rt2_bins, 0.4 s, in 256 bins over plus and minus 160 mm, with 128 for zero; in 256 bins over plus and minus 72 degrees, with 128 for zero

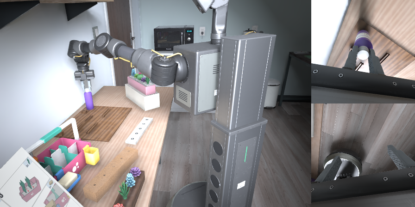R 505 -417 35, 0 0 -100, 0 -100 0, 110. L 659 492 138, 0 0 -100, -32 -95 0, 25. Camera -721 677 604, 83 -39 -40, -44 -90 -4

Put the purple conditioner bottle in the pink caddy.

0 128 128 128 128 128 128 0 127 128 138 128 128 129 205
